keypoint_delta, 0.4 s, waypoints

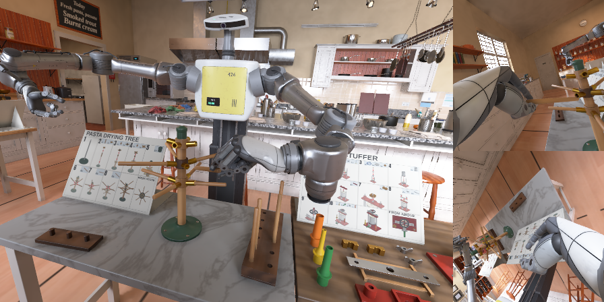R -633 92 823, 100 3 0, -3 95 -32, 13, tips 15 30 134, 17 71 136, 7 47 80, -11 43 71. L -10 176 460, -71 66 25, 70 68 22, 0, tips 17 -39 134, 18 -61 135, 7 -49 68, -11 -47 60. Base. Camera 471, 2 27 96, 100 -6 0

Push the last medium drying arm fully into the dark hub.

R500500500500504499500496502t500500500i500499500m500500500r500500500 L493526498487482512489481509t500493498i500507498m500501500r500500500 B500500500
